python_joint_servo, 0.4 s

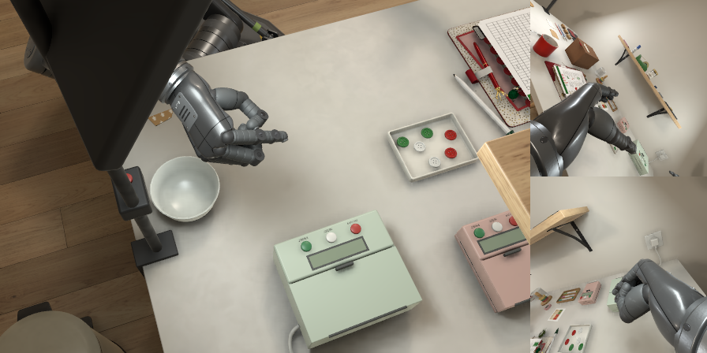R joints -9 46 56 121 -121 61 -110, 432 -531 233, 79 42 -46, 51 -86 9, 0, tips 21 44 80, 17 48 124, 6 44 74, -10 40 66, -22 39 60. L joints 32 27 -10 137 -137 55 -80, 473 78 304, 25 -97 4, -97 -25 4, 96, tips 15 12 123, 21 -106 124, 4 -106 125, -13 -107 122, -28 -104 102. Torso joints 186. Camera 566 -853 822, -19 40 -90, 90 44 1
right.servo_j([-0.155, 0.809, 0.984, 2.113, -2.112, 1.067, -1.924])
right.gripper.move(0.000)
right.move_thumb(0.021, 0.044, 0.080)
right.move_index(0.017, 0.048, 0.124)
right.move_middle(0.006, 0.044, 0.074)
right.move_ring(-0.010, 0.040, 0.066)
right.move_little(-0.022, 0.039, 0.060)
left.servo_j([0.565, 0.474, -0.172, 2.390, -2.384, 0.956, -1.388])
left.gripper.move(0.096)
left.move_thumb(0.015, 0.012, 0.123)
left.move_index(0.021, -0.106, 0.124)
left.move_middle(0.004, -0.106, 0.125)
left.move_ring(-0.013, -0.107, 0.122)
left.move_little(-0.028, -0.104, 0.102)
torso.move(0.186)

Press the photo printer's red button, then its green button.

right.servo_j([-0.064, 0.968, 0.632, 1.967, -2.374, 0.922, -1.973])
right.move_thumb(0.021, 0.045, 0.080)
right.move_index(0.017, 0.047, 0.125)
left.servo_j([0.566, 0.475, -0.170, 2.390, -2.382, 0.956, -1.388])
